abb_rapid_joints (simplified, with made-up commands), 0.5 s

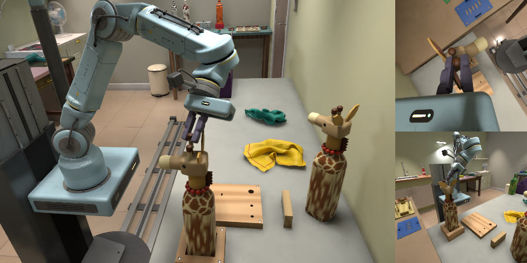R joints -13 26 -39 87 -56 89 -107, 497 -241 363, -29 -65 -71, -92 40 1, 12. Torso joints 437. Camera 603 -761 666, -14 86 -49, 99 13 -6
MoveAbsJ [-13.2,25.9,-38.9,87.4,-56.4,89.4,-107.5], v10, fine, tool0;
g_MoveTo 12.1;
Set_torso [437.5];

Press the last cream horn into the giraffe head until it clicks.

MoveAbsJ [-13.1,26.2,-38.6,88.4,-56.0,88.1,-106.2], v10, fine, tool0;
g_MoveTo 6.0;
